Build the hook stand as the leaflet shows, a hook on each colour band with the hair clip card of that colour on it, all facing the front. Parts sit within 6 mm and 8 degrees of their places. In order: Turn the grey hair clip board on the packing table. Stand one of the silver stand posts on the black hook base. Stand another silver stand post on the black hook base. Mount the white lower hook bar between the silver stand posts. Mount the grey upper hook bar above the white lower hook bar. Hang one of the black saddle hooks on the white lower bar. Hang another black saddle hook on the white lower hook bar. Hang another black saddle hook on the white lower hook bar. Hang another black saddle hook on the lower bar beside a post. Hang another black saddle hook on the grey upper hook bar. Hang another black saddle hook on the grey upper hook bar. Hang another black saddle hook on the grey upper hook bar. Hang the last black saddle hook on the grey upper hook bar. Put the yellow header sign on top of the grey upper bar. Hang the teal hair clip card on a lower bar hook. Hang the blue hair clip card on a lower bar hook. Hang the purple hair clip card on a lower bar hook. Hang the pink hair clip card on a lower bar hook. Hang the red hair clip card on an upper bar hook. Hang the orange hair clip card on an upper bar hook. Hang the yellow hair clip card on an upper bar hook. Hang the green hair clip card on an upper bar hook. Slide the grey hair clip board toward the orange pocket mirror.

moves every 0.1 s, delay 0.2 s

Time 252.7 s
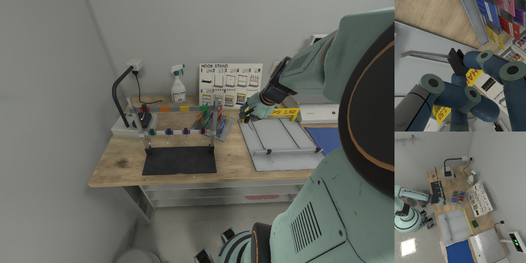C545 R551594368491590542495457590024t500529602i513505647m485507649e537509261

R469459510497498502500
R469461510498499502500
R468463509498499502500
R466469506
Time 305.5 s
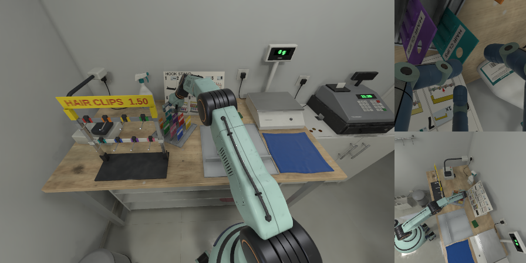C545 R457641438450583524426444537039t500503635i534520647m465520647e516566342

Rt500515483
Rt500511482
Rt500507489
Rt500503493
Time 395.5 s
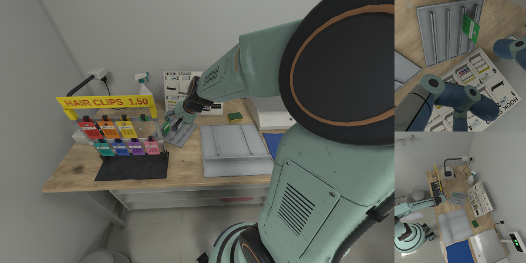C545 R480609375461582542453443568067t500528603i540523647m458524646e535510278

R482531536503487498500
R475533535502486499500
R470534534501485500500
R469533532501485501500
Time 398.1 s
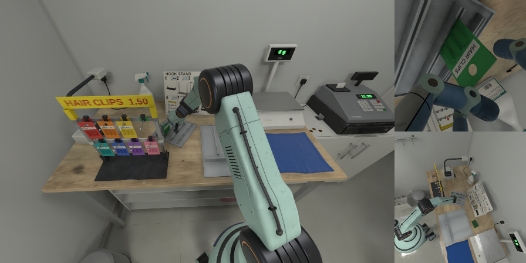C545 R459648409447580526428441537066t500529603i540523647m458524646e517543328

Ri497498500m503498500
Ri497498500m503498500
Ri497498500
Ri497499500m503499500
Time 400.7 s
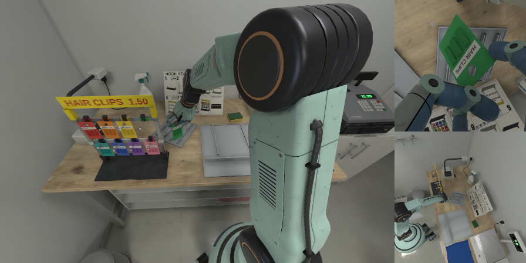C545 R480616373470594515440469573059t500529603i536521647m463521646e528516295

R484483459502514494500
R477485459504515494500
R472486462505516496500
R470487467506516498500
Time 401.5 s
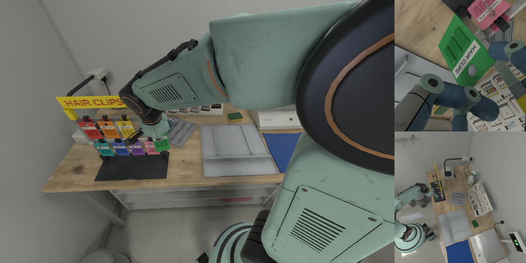C545 R463602342492593535473464589059t500529603i536521647m463521646e534510273

R472492495509512506500
R477493498508509506500
R484496499505506504500
R490498500503504502500
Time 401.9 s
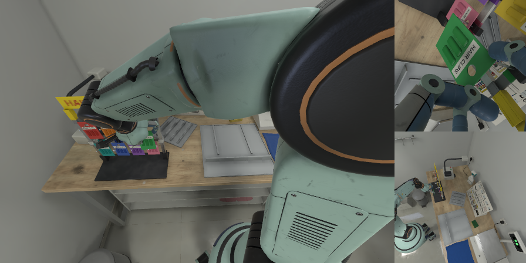C545 R449598339494587550495450586059t500529603i536521647m463521646e527511274

R496499500
R499499500501500501500
hold
hold
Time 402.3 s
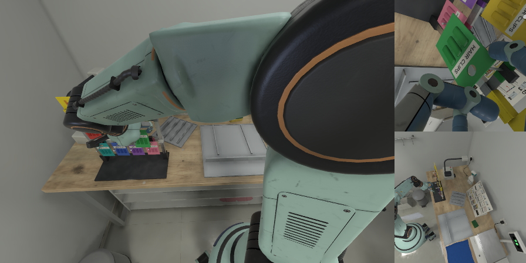C545 R447597339495585552499447585059t500529603i536521647m463521646e525511275

R500500502
R500500504500500501500
R500500508500500502500
R500500511500499503500
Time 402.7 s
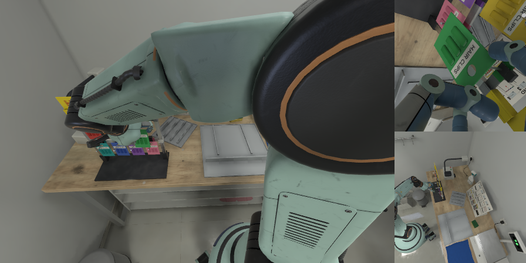C545 R447597339494585553499447585059t500529603i536521647m463521646e525511274

R500502512500499504500
R500503512500500504500
R500503514500500504500
R500502515500500504500
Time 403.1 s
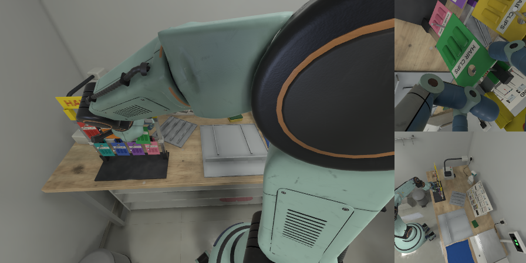C545 R446598344489584553501447585059t500529603i536521647m463521646e526511275

R500501516500500503500
R500499516500500503500
R500499512
R500500507
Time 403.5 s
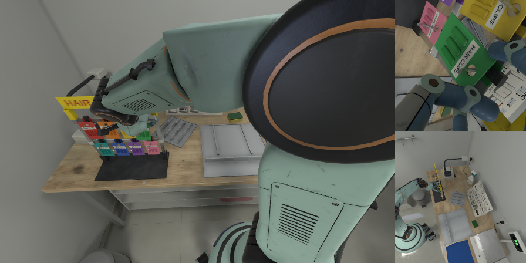C545 R446599351485584552504448585059t500529603i536521647m463521646e525512277

R500500503
hold
hold
R500500500
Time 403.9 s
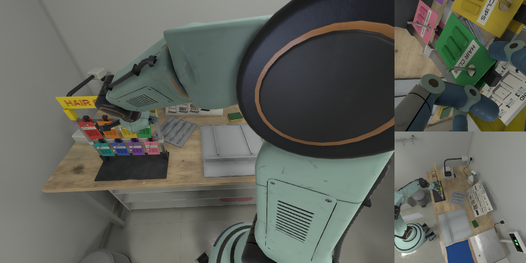C545 R446598354484584552504448585059t500528603i536521647m463521646e525512278

Ri503502500m496502500
Ri504502501
Rm496502500
Ri503502500m496502500
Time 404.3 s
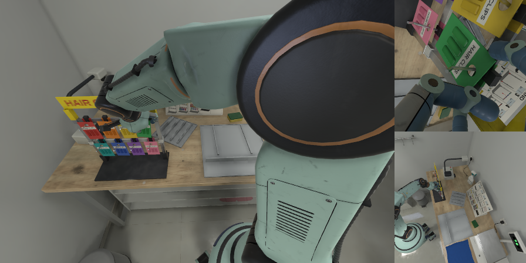C545 R446598354484584552504448585061t500529603i537521647m462522646e525512278

Rm498502500
Rm499501500
hold
hold
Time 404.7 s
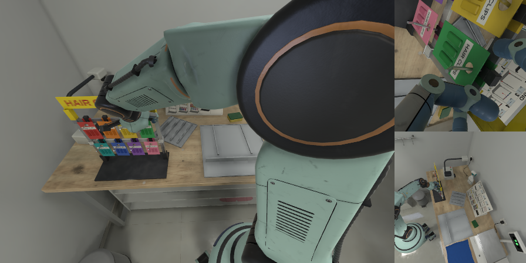C545 R446598354484584552504448585066t500529603i540523647m458524646e525512278

hold
hold
hold
hold
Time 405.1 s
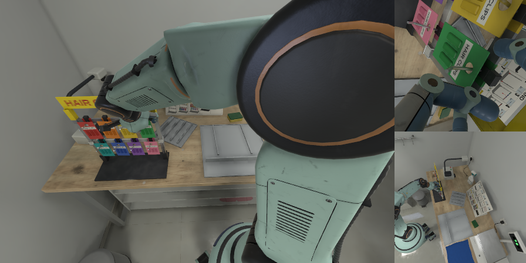C545 R446598354484584552504448585067t500529603i540524647m458524646e525512278

hold
hold
hold
R501497499
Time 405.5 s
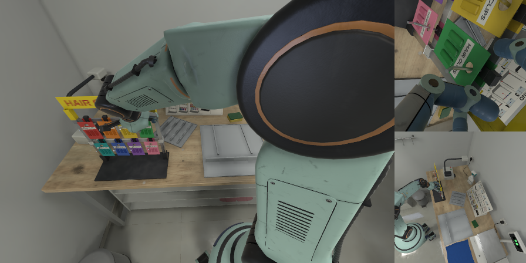C545 R446598354484584552504448585067t500529603i540524647m458524646e525512278

R501493497
R503488493
R507485491499500500500
R518490492497500500500
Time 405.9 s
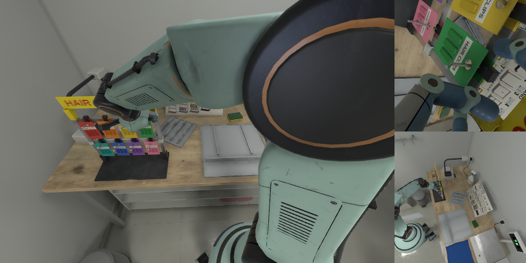C545 R446596353484584552504448585067t500529603i540524647m458524646e525512277

R530499494495500500500
R540507496493499500500
R545514498491499499500
R543518504491500499500
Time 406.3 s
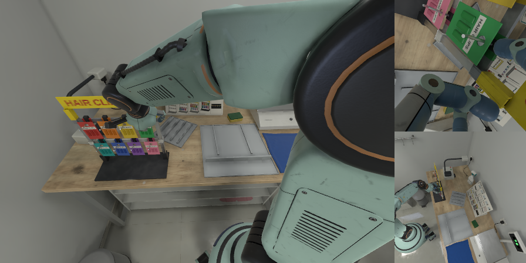C545 R456594350483586548504452588067t500529603i541524647m458524646e533510273

R539521511491500499500
R532523519491499498500
R527525527491499498500
R521527534491500498500
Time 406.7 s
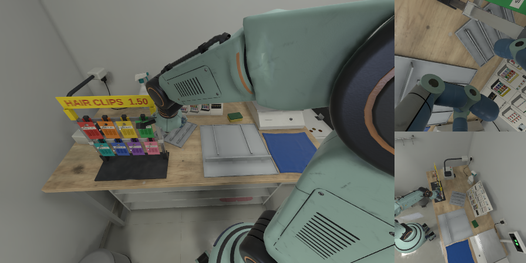C545 R476603354483593534503466594067t500528603i540524647m458524646e537509271

R517529539491500498500
R513531543491499499500
R511531543492499499500
R509532543493499499500
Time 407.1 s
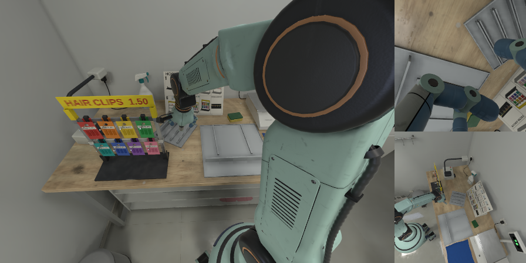C545 R484616369485597520501480598067t500529603i540524647m458524646e529514288

R506531543493498499500
R504531543494498499500
R502532544494498499500
R501532543494499500500
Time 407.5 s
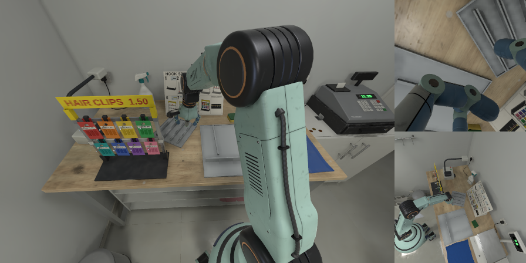C545 R487630388486599508498492600067t500529603i540524647m458524646e523526311

R501533543495498500500
R501532543495498500500
R500531543495498500500
R500529539495499500500
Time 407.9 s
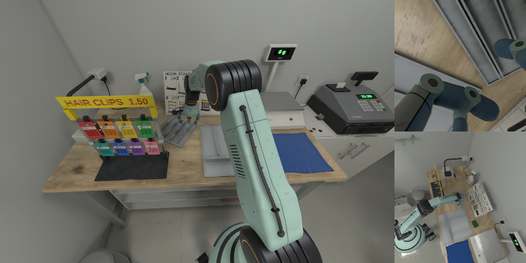C545 R487643405486599499496501600067t500529603i540524647m458524646e520541327

R500524533496499500500
R500516523498499500500
R500510514499499500500
R500504506
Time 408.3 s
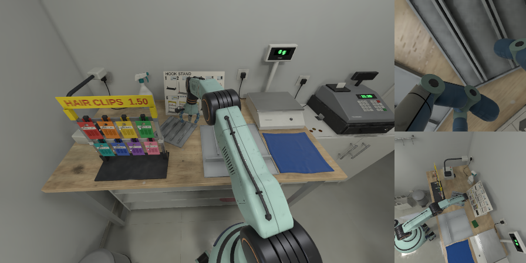C545 R488655421487599490493510599067t500529603i540524647m458524646e519572346

hold
hold
hold
hold
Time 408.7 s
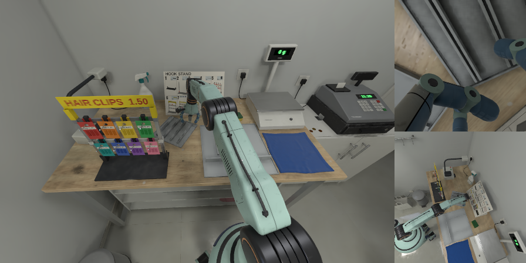C545 R488656423487599489493510599067t500529603i540524647m458524646e519576347

Rt500490519i487492499m513493500
Rt500484527
Rt500483525m512493500
Rt500483516
Rt500482511
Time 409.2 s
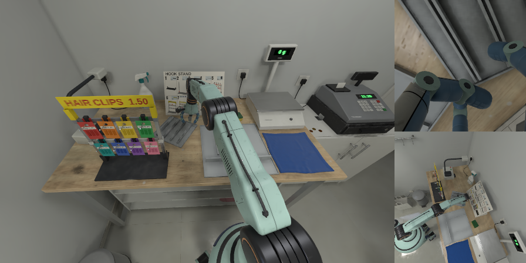C545 R488656423487599490493509599049t500521619i532519647m466520647e519576347

Rt500485507
Rt500489502
Rt500489502
Rt500489501
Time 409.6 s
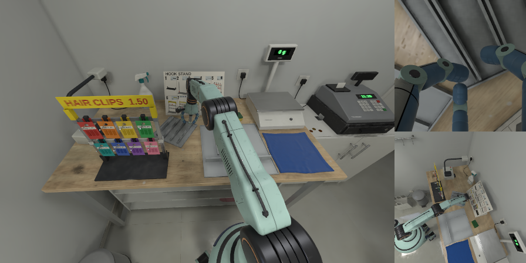C545 R488656423487599490493509599028t500499637i528516646m472516647e519576347

Rt500489501
Rt500480506
Rt500482507
Rt500487506
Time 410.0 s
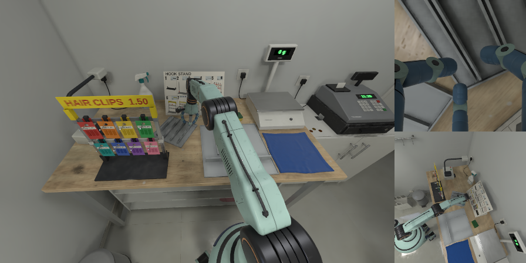C545 R488656423487599490493509599036t500486639i528516646m472516647e519576347

hold
hold
hold
hold
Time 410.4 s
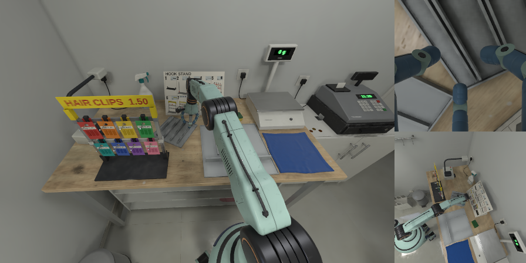C545 R488656423487599490493509599048t500468647i528516646m472516647e519576347

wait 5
R500502500
R500505500
R500510500
R500513501
R499515501
R499514500
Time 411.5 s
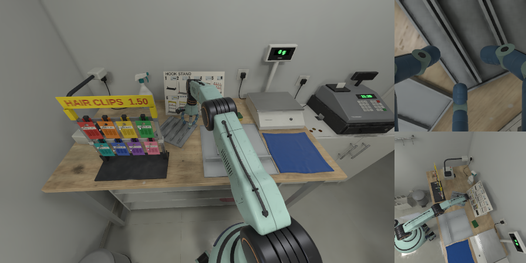C545 R488660423487599490493510599048t500468647i528516646m472516647e519578348

R500511500
R500506500
R500503500
hold
